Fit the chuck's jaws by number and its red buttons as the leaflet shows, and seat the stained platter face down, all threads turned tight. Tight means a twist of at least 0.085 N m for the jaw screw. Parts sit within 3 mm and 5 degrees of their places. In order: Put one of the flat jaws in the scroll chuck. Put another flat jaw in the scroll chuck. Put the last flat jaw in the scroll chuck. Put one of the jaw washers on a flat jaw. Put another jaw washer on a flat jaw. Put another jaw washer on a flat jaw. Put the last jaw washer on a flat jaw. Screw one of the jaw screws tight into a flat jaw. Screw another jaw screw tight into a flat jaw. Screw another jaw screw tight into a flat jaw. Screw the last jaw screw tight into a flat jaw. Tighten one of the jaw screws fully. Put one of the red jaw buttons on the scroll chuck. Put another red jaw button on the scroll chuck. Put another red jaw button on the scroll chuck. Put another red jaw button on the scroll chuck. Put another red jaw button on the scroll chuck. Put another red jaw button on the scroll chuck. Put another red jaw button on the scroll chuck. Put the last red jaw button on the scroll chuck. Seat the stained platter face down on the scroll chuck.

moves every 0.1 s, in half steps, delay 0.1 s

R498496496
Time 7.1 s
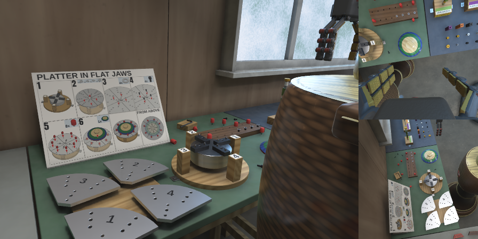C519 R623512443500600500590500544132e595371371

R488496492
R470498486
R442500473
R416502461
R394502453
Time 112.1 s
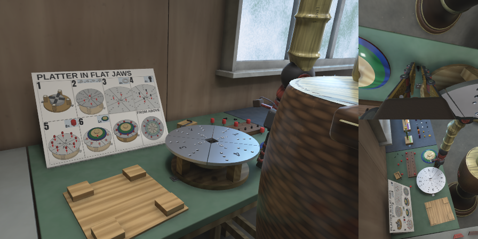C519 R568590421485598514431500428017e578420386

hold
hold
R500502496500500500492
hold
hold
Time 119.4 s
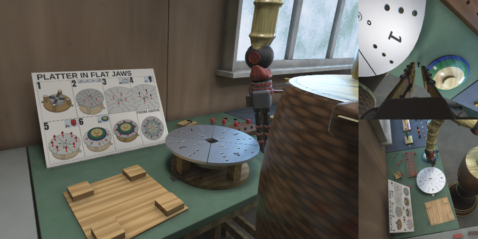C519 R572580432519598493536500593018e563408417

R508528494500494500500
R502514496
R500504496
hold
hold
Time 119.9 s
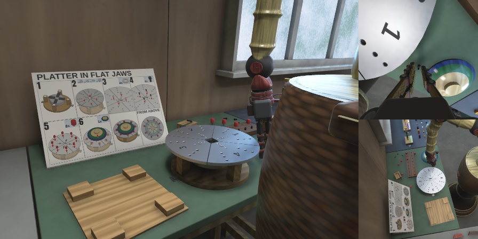C519 R573586432519598493532500595018e563415420

hold
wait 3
R502504498500512500500
R504510498500522500500
R506514498502524500500
R506512498502520498500
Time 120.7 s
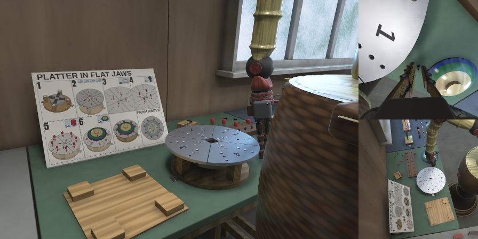C519 R574587432518598492539500592018e563416421

R504510496500512498500
R502508496
R502506496
hold
R500500496500500500491
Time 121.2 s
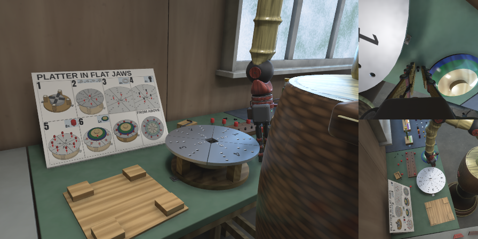C519 R574590432518598490547500588018e564419422

hold
hold
hold
hold
hold
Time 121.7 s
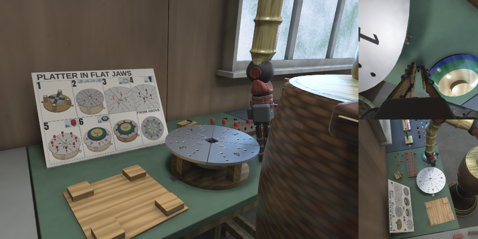C519 R574590432518598490547500588010e564419422

hold
hold
R498480498
R494456502
R486424506
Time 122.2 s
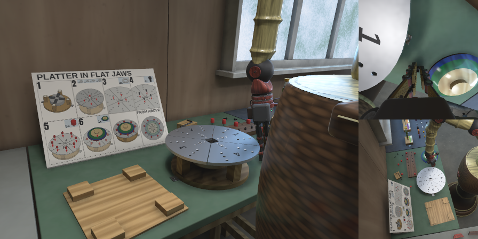C519 R574588432518598490547500588009e564418422

R482404506
R474394508502502500500
R464398510502504502500
R438428515502510504500
R412462523502518506500
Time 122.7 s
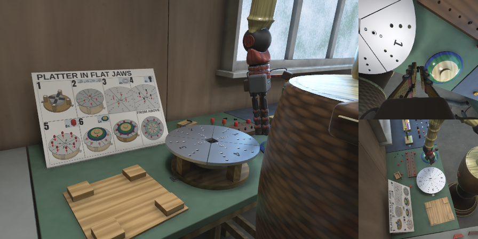C519 R568565435517598492549499587009e562399411

R392490527504524506500
R382496531506526508500
R380498527506526510500
R382498527508526510500
R384498527508526510500
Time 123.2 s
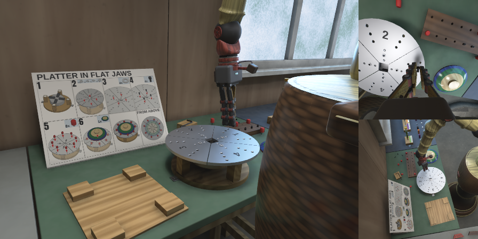C519 R540563442510599493565498576009e549397407

R384498527508526510500
R386498529508524510500
R390498529508524510500
R404500525506522510500
R424502519504518508500
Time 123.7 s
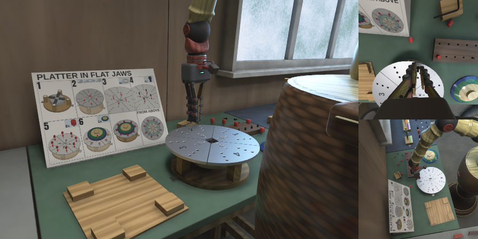C519 R512563450503600498580498560009e535401405

R456510510502510506500
R484518502502506504500
R500514500
hold
hold
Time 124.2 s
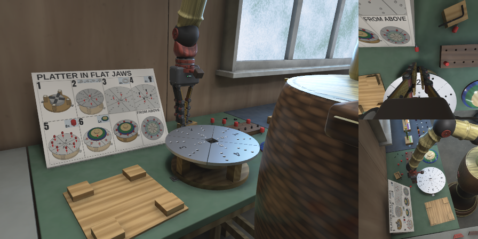C519 R504566452500600500584500554009e530405406

hold
hold
hold
R504498498
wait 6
R504502498
R504508496
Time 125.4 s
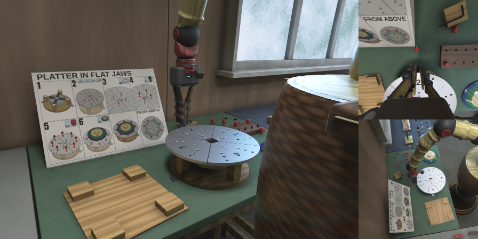C519 R504566452500600500584500554009e530405406

R506508494
R506502492
R506494494
R506492494
R506490494
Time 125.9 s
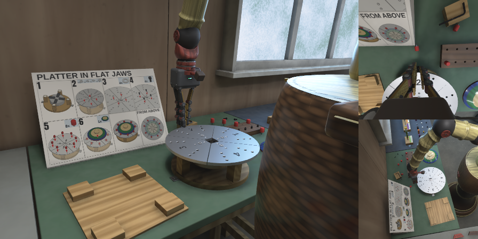C519 R505567451500600500584500554009e530406406

R506488492
R508488490
R506488492
R506490494
R506494492
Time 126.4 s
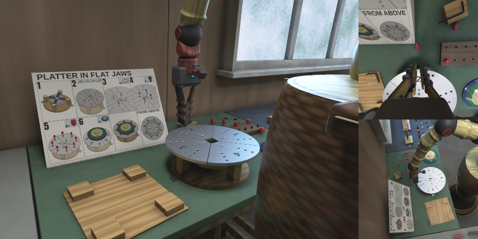C519 R506565449500600500584500554009e531404405

R508498492
R508498492
hold
hold
hold
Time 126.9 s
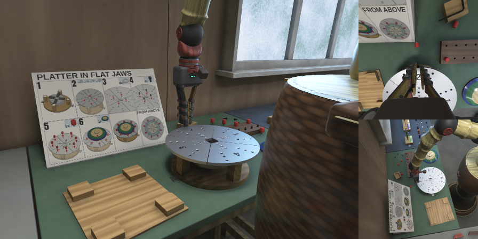C519 R507565448500600500584500554009e531403404

R502480500
R502462498500498500500
R514450482500490500500
R530454458500480500500
R549470433500468500500
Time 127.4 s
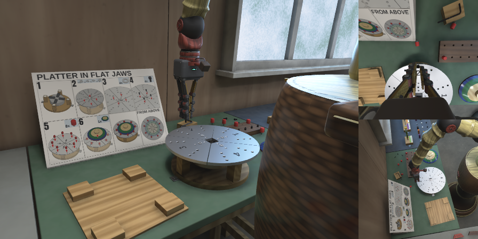C519 R508559445500600500581500558009e533399401

R557486421500460500500
R557498423498462500500
R545500440498470500500
R528504464498482500500
R516510480500490500500
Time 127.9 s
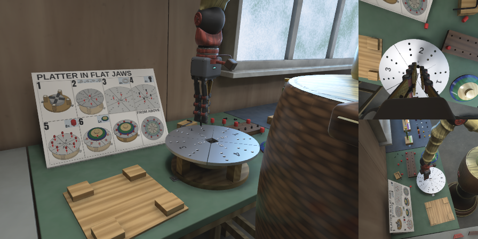C519 R519557429500600500562500579009e538390395

hold
R504502496
hold
hold
hold
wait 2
